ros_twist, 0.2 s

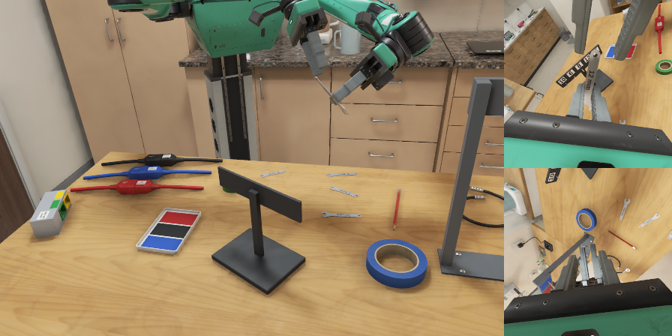R 774 -37 1218, 58 8 -81, -81 16 -57, 34. L 821 -18 1162, 12 -88 -45, -80 18 -57, 12. Camera 1522 -428 1458, -83 25 -49, 33 94 -8

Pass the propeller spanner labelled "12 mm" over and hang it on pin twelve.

right_twist: {linear: {x: 0.008, y: -0.005, z: -0.009}, angular: {x: 0.01, y: -0.03, z: -0.05}}
right_gripper: {position: 0.034}
left_twist: {linear: {x: 0.000, y: 0.000, z: 0.000}, angular: {x: 0.00, y: 0.00, z: 0.00}}
left_gripper: {position: 0.000}
